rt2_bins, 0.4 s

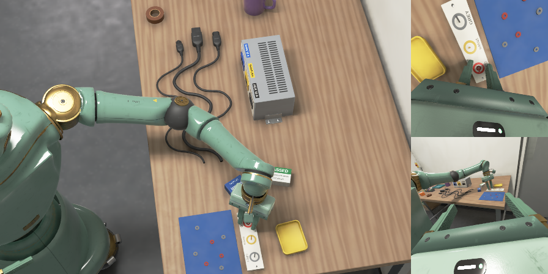R 415 -109 1019, 27 96 -7, 96 -26 5, 110. L 640 395 827, 7 -24 -97, -96 -29 0, 29. Camera 1078 -168 2593, -35 34 -87, 74 67 -3

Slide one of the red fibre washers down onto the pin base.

0 128 128 128 128 128 128 0 123 144 166 128 129 128 162
